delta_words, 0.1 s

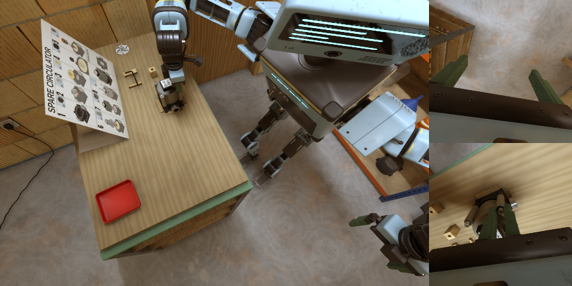R -121 691 551, 0 100 0, 26 0 -96, 14. L 420 606 1, 0 100 0, 59 0 -81, 110. Base. Camera 838, 2 91 41, 100 -3 0

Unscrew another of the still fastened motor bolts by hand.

R right 1 near 2 cw 29 L right 0 B500500500
